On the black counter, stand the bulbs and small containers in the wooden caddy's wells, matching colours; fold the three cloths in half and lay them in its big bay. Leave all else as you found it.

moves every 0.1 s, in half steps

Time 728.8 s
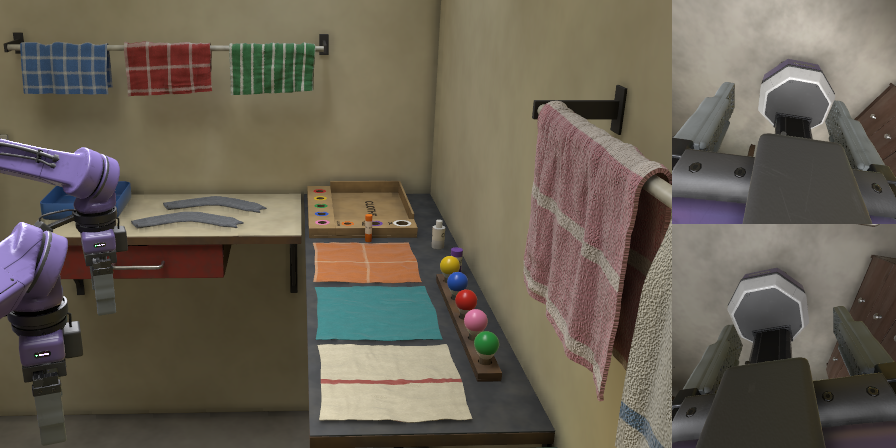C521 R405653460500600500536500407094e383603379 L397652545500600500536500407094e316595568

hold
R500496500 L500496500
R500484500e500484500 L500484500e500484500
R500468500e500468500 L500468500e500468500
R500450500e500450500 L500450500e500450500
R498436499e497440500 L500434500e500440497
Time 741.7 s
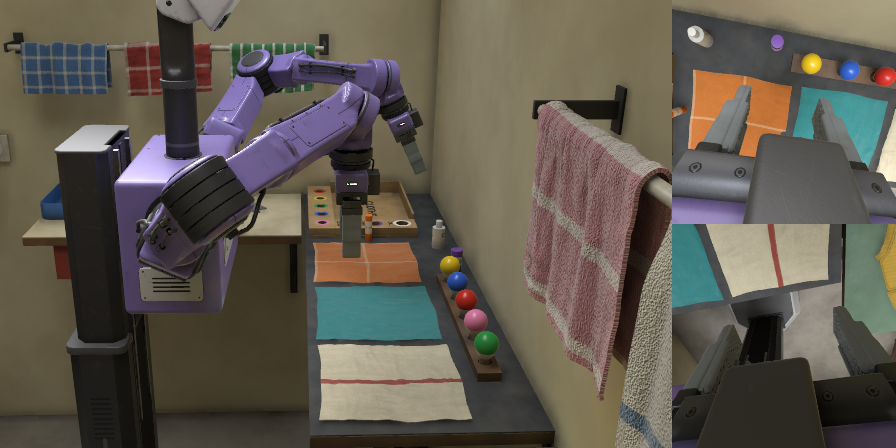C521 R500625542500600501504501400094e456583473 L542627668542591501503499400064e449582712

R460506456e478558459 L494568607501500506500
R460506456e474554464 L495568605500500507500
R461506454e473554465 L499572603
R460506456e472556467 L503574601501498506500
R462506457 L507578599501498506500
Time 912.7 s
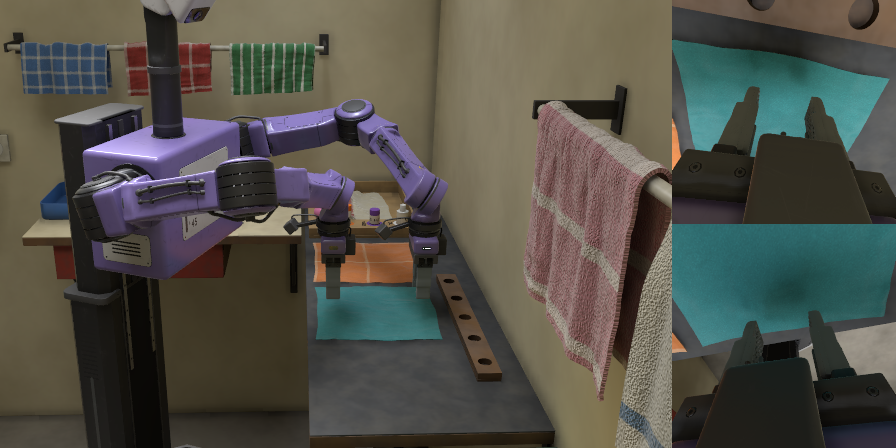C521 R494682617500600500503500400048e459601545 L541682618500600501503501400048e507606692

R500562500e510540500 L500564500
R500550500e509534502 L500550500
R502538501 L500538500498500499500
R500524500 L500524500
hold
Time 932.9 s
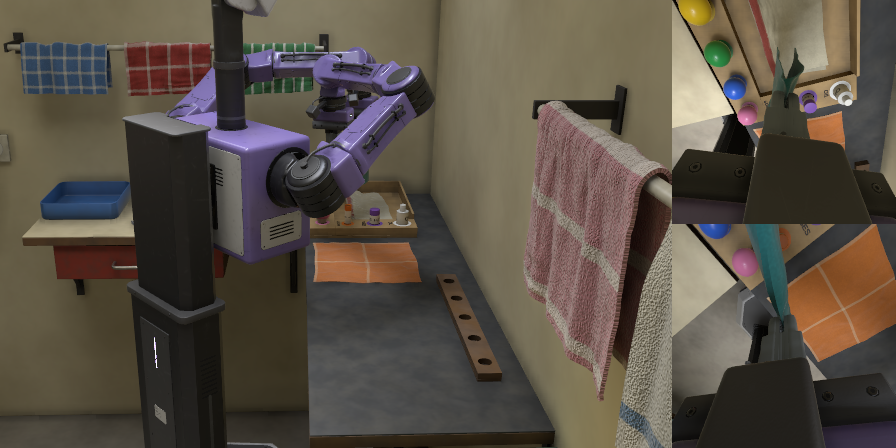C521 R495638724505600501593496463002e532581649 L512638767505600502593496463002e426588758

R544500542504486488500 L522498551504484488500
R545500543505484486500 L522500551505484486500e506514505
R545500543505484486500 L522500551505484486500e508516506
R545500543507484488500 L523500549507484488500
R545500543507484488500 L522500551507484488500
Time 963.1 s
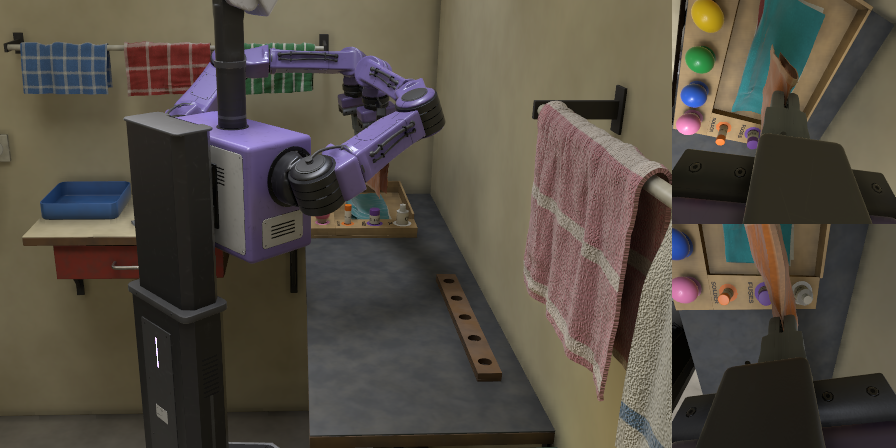C521 R525638741512598515595484526002e539592652 L513638785512598515595484525002e424586758

R516500542513514489500 L539500548513512489500
R515500543513512489500 L539500548513512489500
R515500543513512489500 L539500548513512489500
R517500545510512490500 L539502548511512488500e526524502
R518502543510512490500 L540502547510512490500e527530500
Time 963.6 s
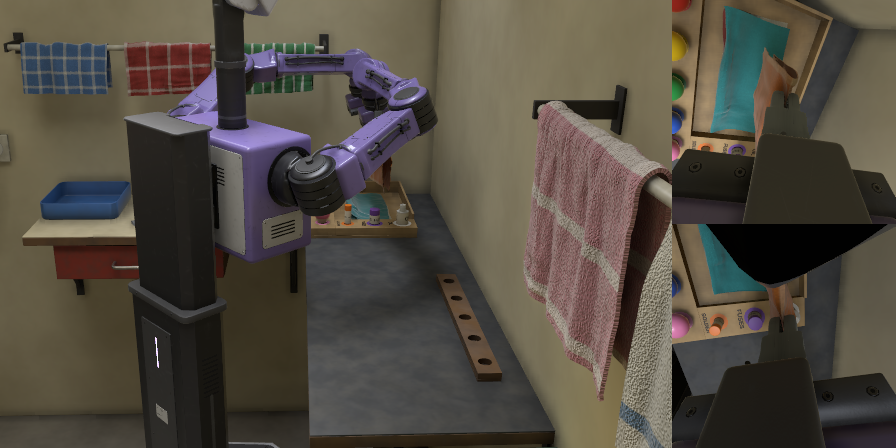C521 R528639749521596521596476516002e535592656 L521639795521596521596476516002e429589758

R519506541510512490500 L541506545510512490500
R524514538508510489500 L545514540508510489500
R531522532508510489500 L548524535508508489500
R537532527505508489500e495524514 L552532528507508488500
R542540524505506489500e502528511 L554540525505506489500
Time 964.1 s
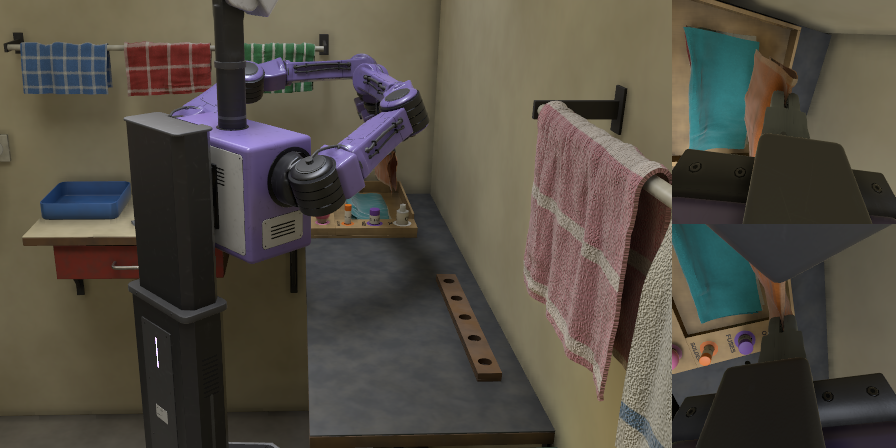C521 R533641757529593524595468508002e532594661 L529642802529593524595469508002e436595757

R545548520505504489500e505532511 L552546521505506489500
R540550517504504491500e504530508 L549552518504504491500
R532554511503502492500 L535554513
R520552507 L521552508504502495500
R508546503 L510544503
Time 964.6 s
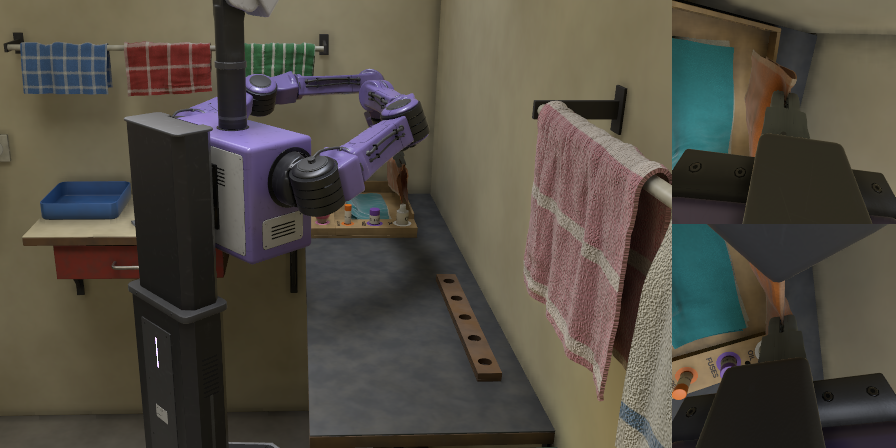C521 R540651760534590526593463505002e532600663 L538651805534590525593463505002e443603755

R503534500 L503534502
R500520500 L500520500
hold
hold
L500500500
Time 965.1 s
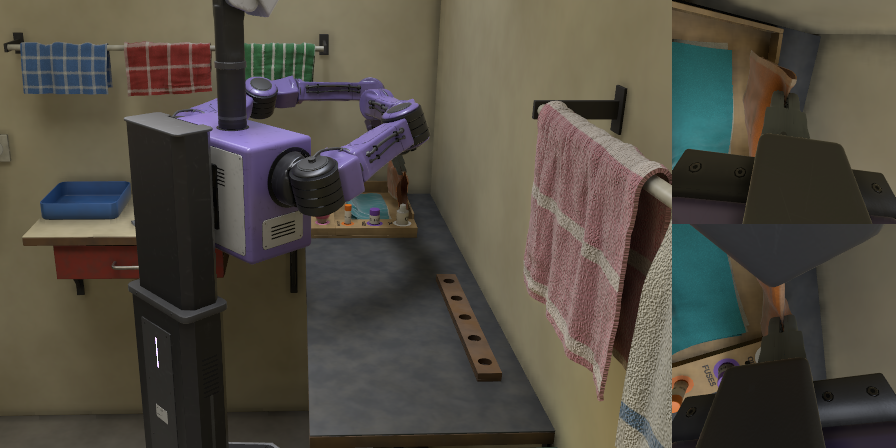C521 R541656760535590526593463505002e533602663 L538656806535590526593463504002e443605755

hold
hold
hold
hold
hold
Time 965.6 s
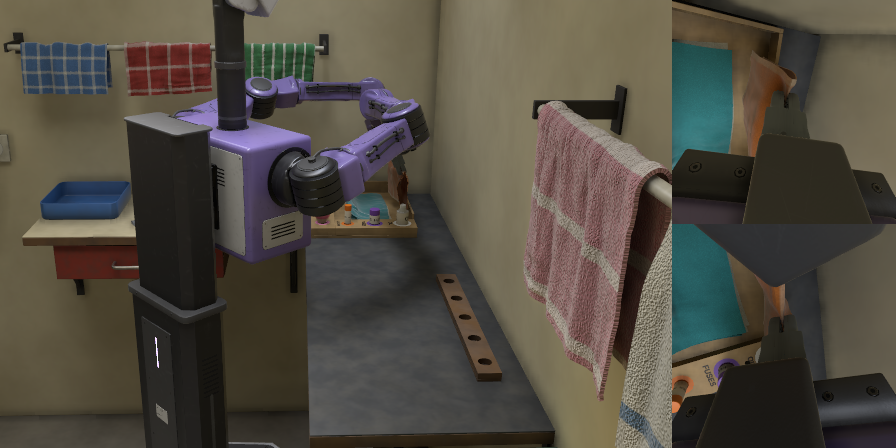C521 R541656760535590526593463505002e533602663 L538656806535590526593463504002e443605755

hold
hold
hold
R498504499 L498504499
R497510498 L496508499
R492516497 L493516500
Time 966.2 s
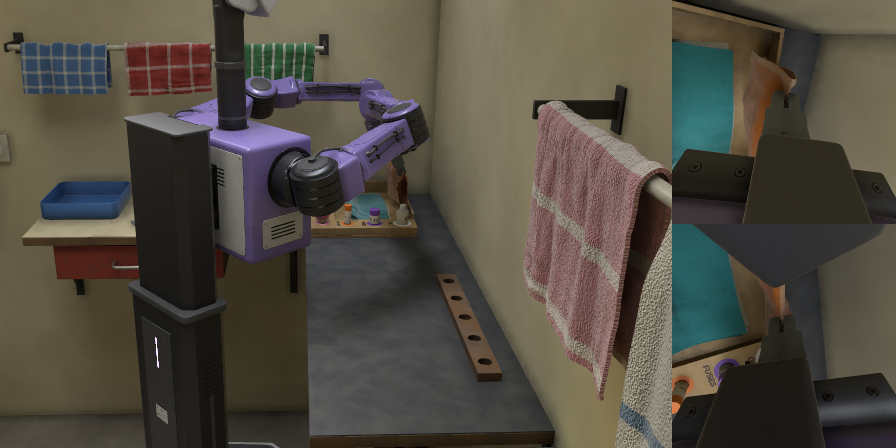C521 R540657760535590526593463505002e533602663 L538656806535590526593463504002e443605755

R490522497 L490522500
R485526497 L486526499
R481528496500502503500 L481528499500500503500
R477526498499502504500 L477526498499500504500
R474524498500502507500 L474524498500500507500
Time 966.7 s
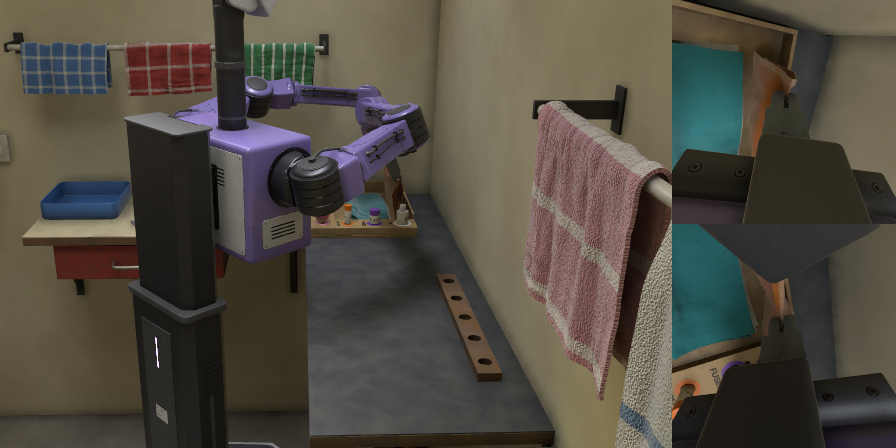C521 R537661760534591526593464504002e533603663 L535662805534590526593464504002e440605758

R474522498500500507500e502516504 L473522500498500509500
R474522498498500509500 L473522500498500509500e486504509
R474522498498500509500 L474522498498500509500e487508511
R474522498498500509500 L474522498500500507500
R472524497500500507500 L474522498500500507500
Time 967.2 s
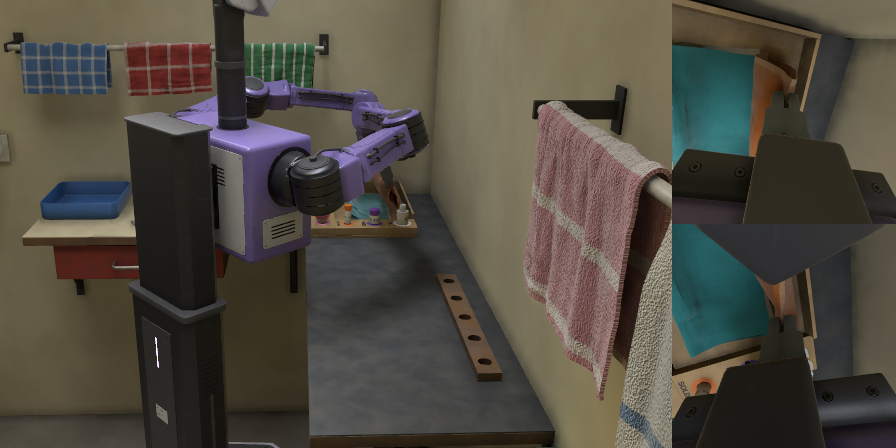C521 R532666759529593525595469504002e533606664 L530666805529592525595469505002e437605760

R472522497500500507500 L473522500500500507500
R474522498500500507500 L474522498498500509500
R474522498498500509500 L473522500498500509500
R474522498498500509500 L474524498498500509500
R474522498498500509500 L474524498500500507500
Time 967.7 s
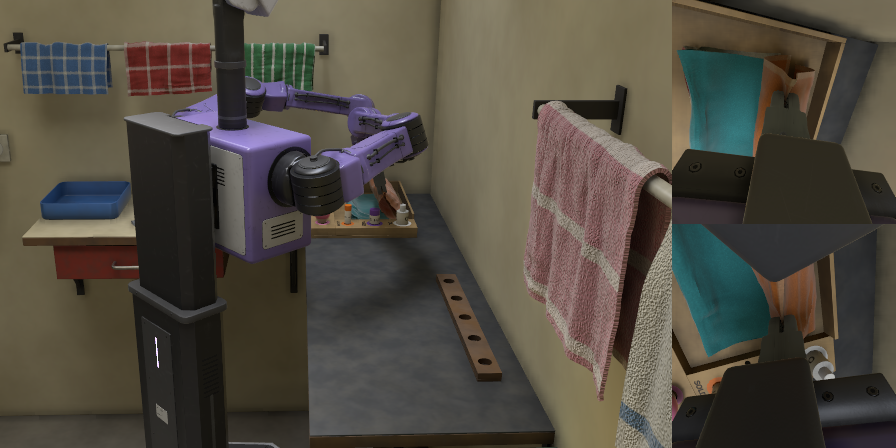C521 R527670759524594524597474505002e533608665 L525670805524594524597474505002e435605761

R472522497500500507500 L474522498500500507500
R472522497500500507500 L474522498500500507500
R472522497500500507500 L474522498498500509500
R474522498498500509500 L474522498498500509500
R474522498498502509500 L474522498498500509500
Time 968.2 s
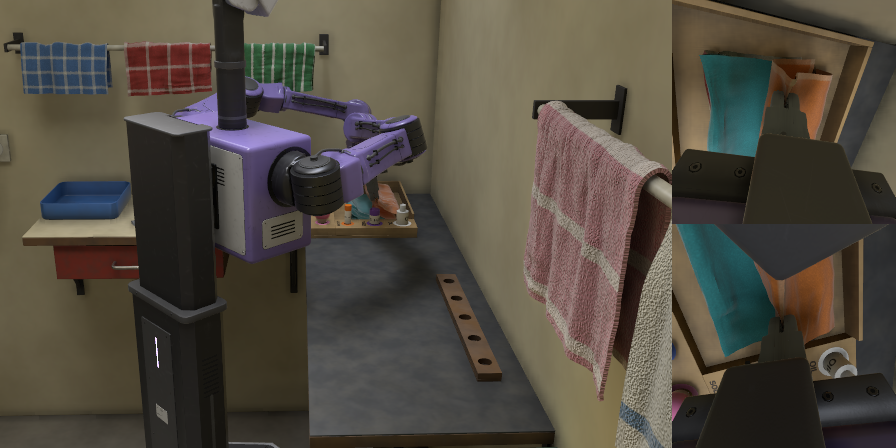C521 R522675759519595524598479505002e532609665 L520675805519595524598479505002e433605762

R474522498498502509500 L473522500498500509500
R474522498498500509500 L473522500498500509500
R472522497498500509500e500522503 L471522499500500507500
R474522498498500509500e499522504 L472522497501500508500
R474522498500500507500 L474522498501500508500
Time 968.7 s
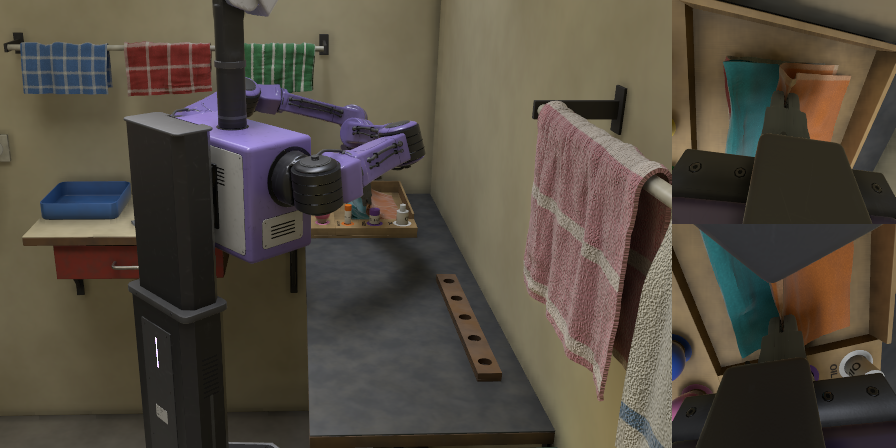C521 R517679759513596523599485504002e532612666 L514679805514596524599485505002e431606763

R477522498500500507500 L477520498498500509500
R477518498500500507500 L478520499500500507500
R481516499 L483516500498500506500
R486512499499500504500 L486512499
hold
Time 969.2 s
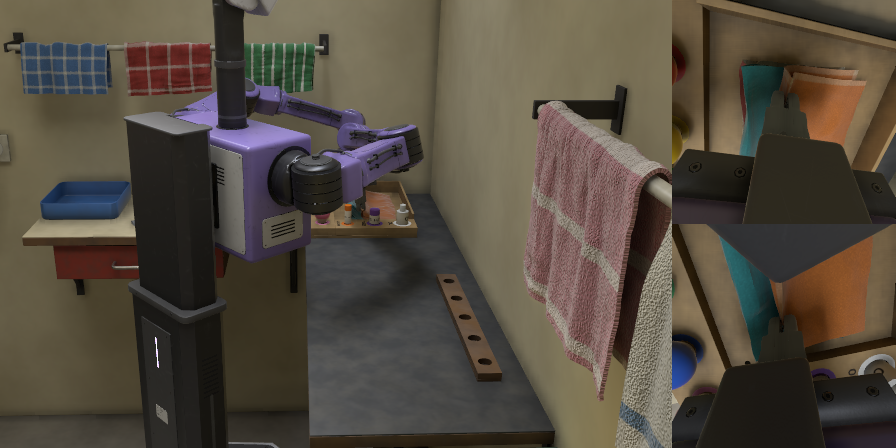C521 R513683759510597523599489504002e531614667 L511683805510597523599489505002e430606764

hold
R498500499
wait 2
R498500499 L497500500502500501500
Le496506502
R494500498500500503500 L493502500500500503500
R491500498 L491502498
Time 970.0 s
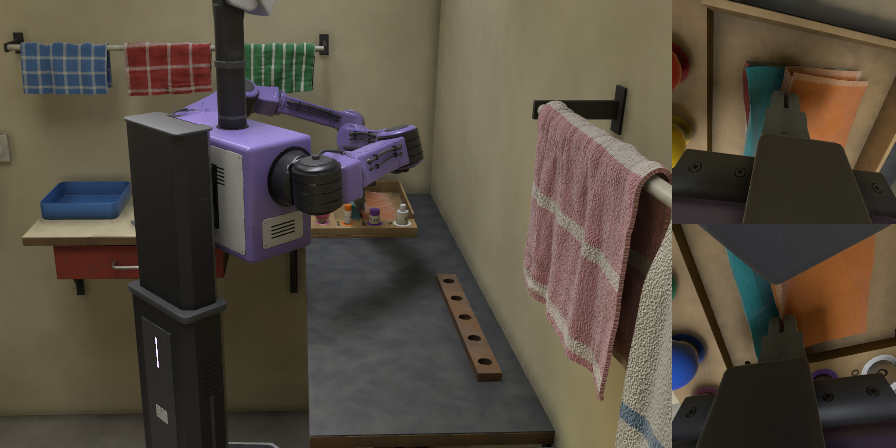C521 R512683759509597523599489505002e531615667 L510683804509597523599490505002e429606764

R488500499 L488502499500500503500
R486502499500500503512 L487502501500500503512
R486500499500500503500 L486500499502500504500
R486500499499500504512 L486500499499500504512
R486498499499500504500 L486498499499500504500
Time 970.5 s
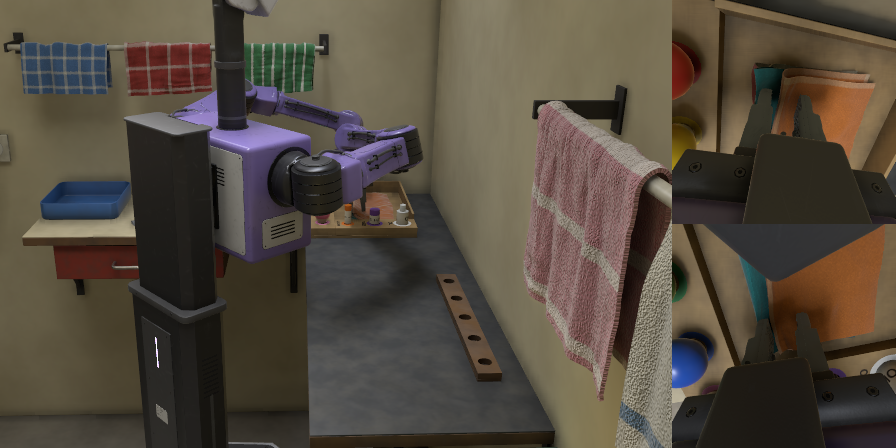C521 R510683758507597523600491505026e531615667 L507683804507597523600492505026e428606764

R486498499499500504500 L486498499499500504500
R487498501 L486498499
R488498499500500503500 L488498499499500504500
R491498498500500503500 L490498500
R493498500 L494498498
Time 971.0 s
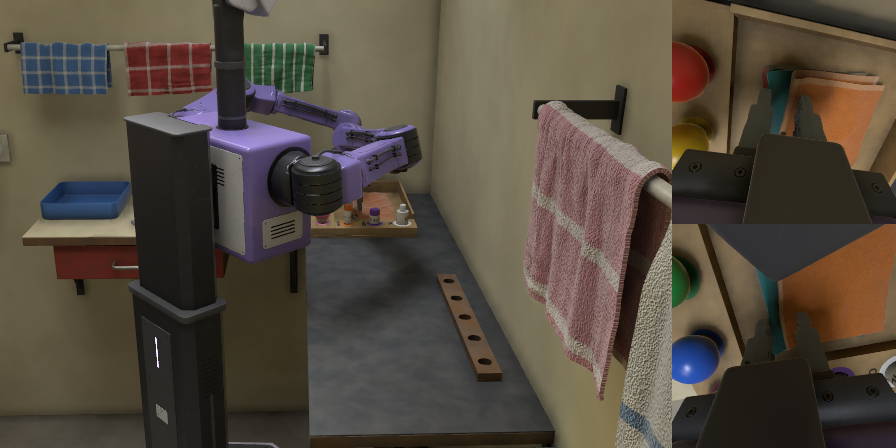C521 R507683758505597523600494505026e530615667 L505683804504597523600494505026e427605765

R496500499500500503500
L498500499
R498500499
hold
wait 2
R501492498502500501500 L500492500502500501500
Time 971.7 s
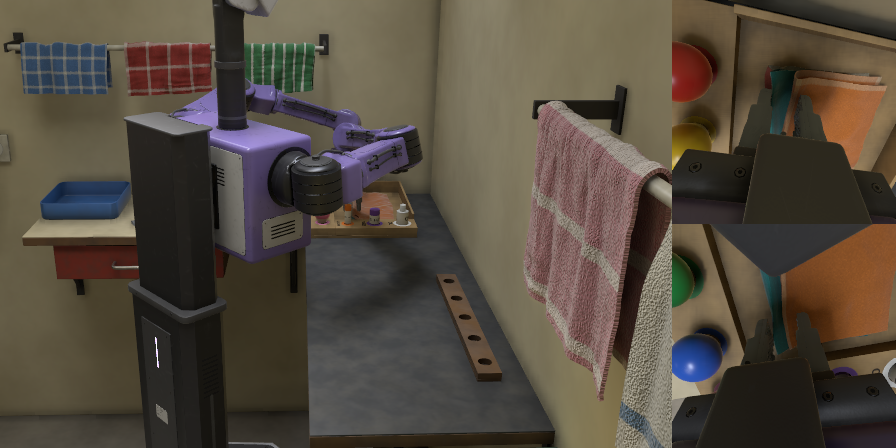C521 R507683758504597523600495505026e531615667 L504683804504597523600495505026e427605765

R503482500 L501482498502500504500
R506468499504500505500 L504466498505500506500
R510456497504500508500 L508454496506500509500
R518446486504500508500e529482474 L518444489504500508500
R528440476502500507500e535476466 L528440478502500507500
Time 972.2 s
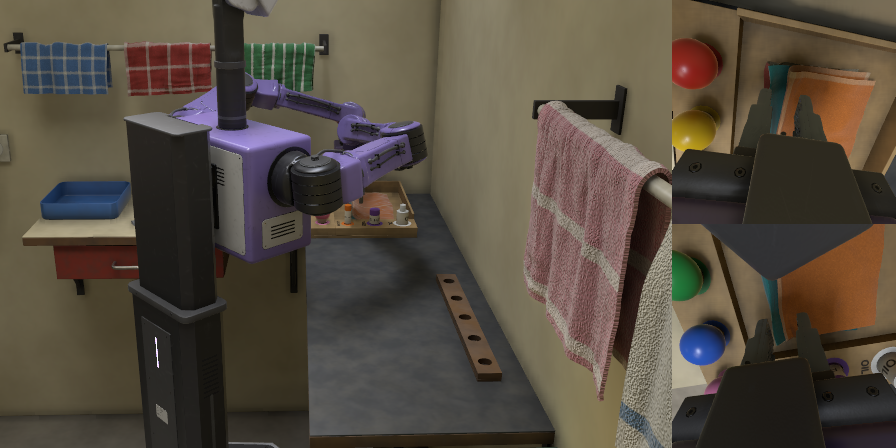C521 R508676757500597525600498505026e533612665 L506676804500597525600499505026e429602763

R536440462e542474456 L536440467
R544440453499500502500e543472452 L544440458500502503500
R545442446497500500500 L544444453499502502500
R541446444 L542444449497502500500
R529452437494502501500 L533452445496502499500e516482485
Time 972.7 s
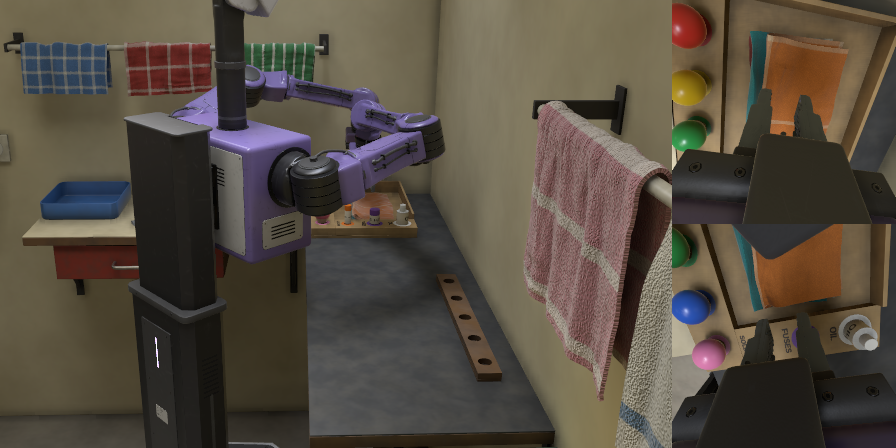C521 R516664748499597525600500505026e541607656 L514664795499597525600500504026e435597759

R515456432493504500500 L524456441493504500500
R502462427490506500500 L513462435493506500500
R492466422490508500540e523468452 L505464432493508500540
R486468421490510500540 L499468430492510501540
R483468418490510500540 L498468429490510500540
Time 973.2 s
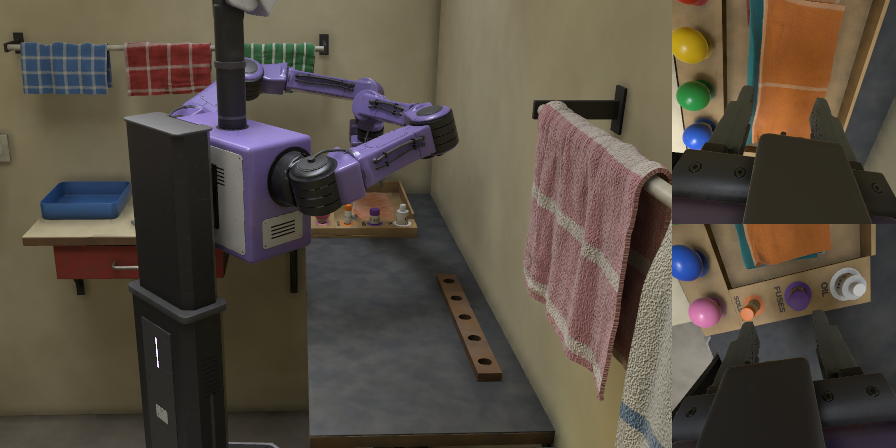C521 R516657734500598520600500500066e546600646 L516657782500598520600500499067e434593757

R481468417490510500538 L498470429490510500536
R481470417490510500500 L498468429490510500500
R480470419490510500500e510468453 L498468429490510500500e489480495
R480470419490510500500 L499468427490510500500e492482494
R482470420489510502500 L499468427490508500500e495484494
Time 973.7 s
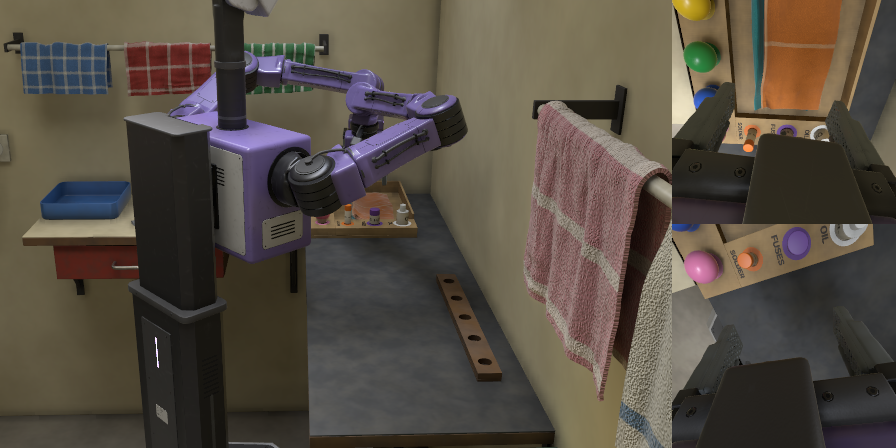C521 R512651718501599514600500493094e549593636 L516651768501599514600500493094e432588756

R482470420489510502500 L500468428492508501500e496482492
R482470420489510502500 L499470427490508503500
R480468419489510502500 L500468428492510501500
R480468419490510500500 L499470427489510502500
R480468419490508500500 L499468427490510500500
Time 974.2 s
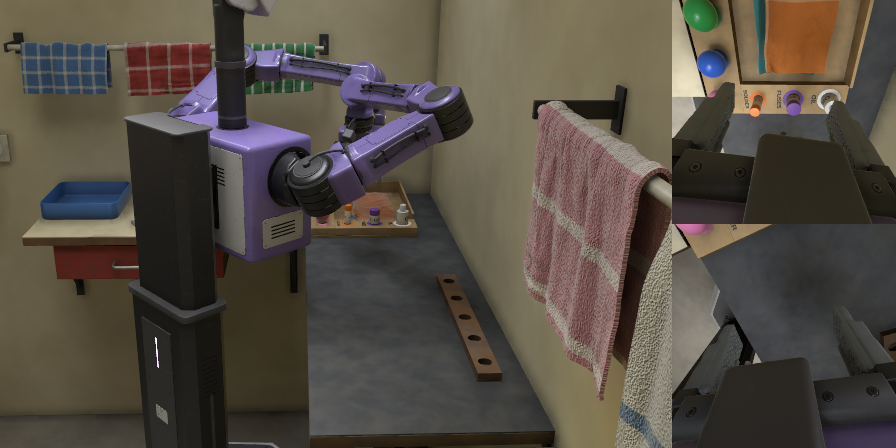C521 R509645702501600508599500487094e549587626 L515645755501600508599500487094e431584754

R482470420489508502500e498476449 L499470427490510500500
R481470421489510502500e498480449 L500468428492508501500
R482472427490510503500 L500472433490508503500
R484474434492508501500 L502474440492508501500
R487480446492506501500 L501480451
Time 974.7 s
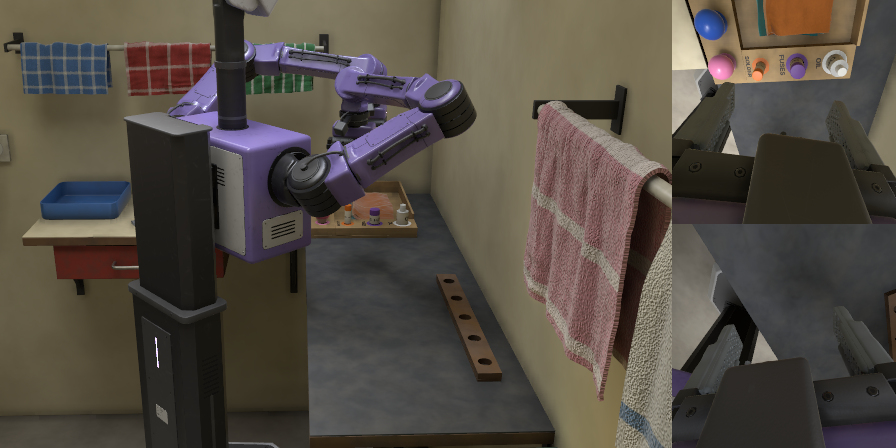C521 R505639688500600502598500481094e548582616 L515639741500600502598500481094e432580751

R490484460 L500484463494506501500
R493492475
R495496489497502500500
L500498497
R500500500
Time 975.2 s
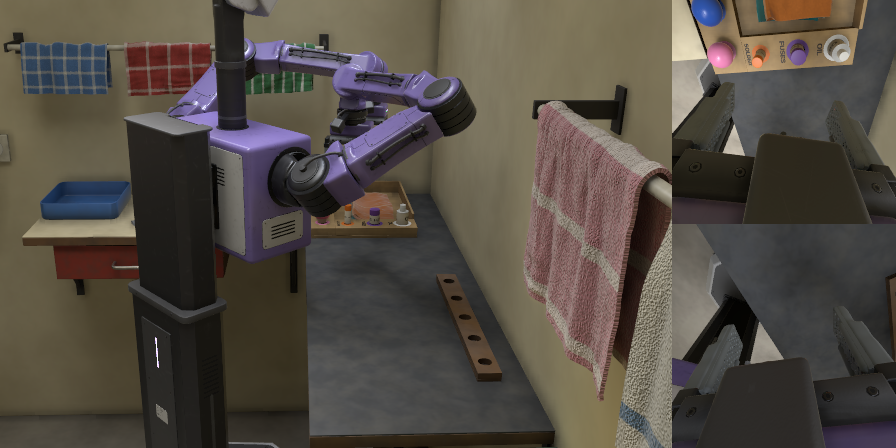C521 R504638684500600500598500480094e547581612 L515638738500600500598500479094e432579749

hold
hold
hold
hold
hold
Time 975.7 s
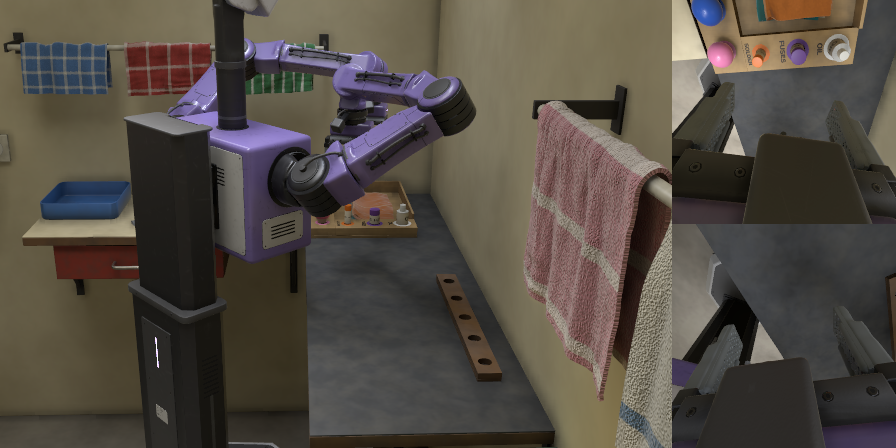C521 R504638684500600500598500480094e547581612 L515638738500600500598500479094e432579749

hold
hold
hold
hold
hold
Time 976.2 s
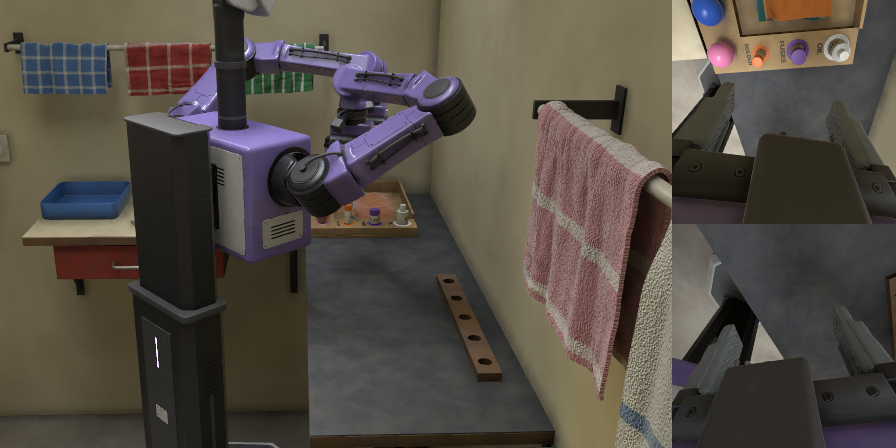C521 R504638684500600500598500480094e547581612 L515638738500600500598500479094e432579749

done
